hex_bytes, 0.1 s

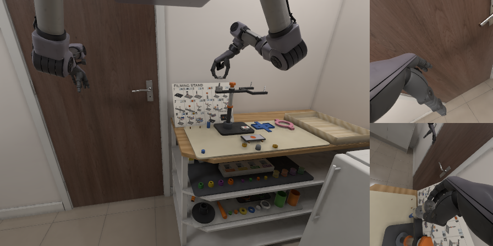R 196 125 982, 0 100 0, -95 0 33, 32, tips 15 22 124, 22 69 125, 5 70 125, -12 42 56, -28 40 51. L -580 199 982, 0 100 0, 19 0 -98, 96, tips 15 12 123, 26 -105 124, 5 -106 125, -16 -106 122, -40 -102 103. Base. Camera 471, 0 38 92, 100 -1 0

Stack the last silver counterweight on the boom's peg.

80380685E800800800D14800800800800800800800800800800800800800800800800800800800800800000800800800800800800800800800800800800800800800800800800
